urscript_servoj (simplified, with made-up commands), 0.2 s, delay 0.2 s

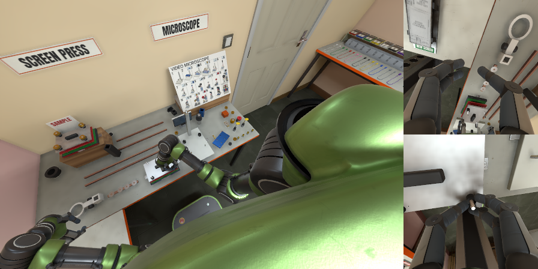R joints -28 2 104 31 -94 125, 398 -2 84, -11 -14 -98, 1 -99 14, 3, tips 0 -12 145, 12 15 146, -12 2 144. L joints 51 -12 135 23 -90 149, 318 441 187, 0 0 -100, 98 21 -1, 24, tips 0 21 145, 12 -20 146, -12 -20 146. Torso joints 688. Base. Camera 92 -32 879, 46 -26 -85, -49 -87 0
right: servoj([-0.4837, 0.0277, 1.8200, 0.5373, -1.6448, 2.1896])
right: rq_move(248)
right: set_thumb([0.000, -0.012, 0.145])
right: set_index([0.012, 0.015, 0.146])
right: set_middle([-0.012, 0.002, 0.144])
left: servoj([0.8824, -0.2092, 2.3607, 0.4094, -1.5743, 2.5975])
left: rq_move(206)
left: set_thumb([0.000, 0.021, 0.145])
left: set_index([0.012, -0.020, 0.146])
left: set_middle([-0.012, -0.020, 0.146])
set_torso([0.688])
set_base([0.000, 0.000, 0.0000])

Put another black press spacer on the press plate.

right: servoj([-0.4834, 0.0295, 1.8298, 0.5378, -1.6548, 2.1955])
right: rq_move(231)
right: set_thumb([0.000, -0.016, 0.145])
right: set_index([0.012, 0.020, 0.146])
right: set_middle([-0.012, 0.008, 0.144])
left: set_middle([-0.012, -0.020, 0.147])
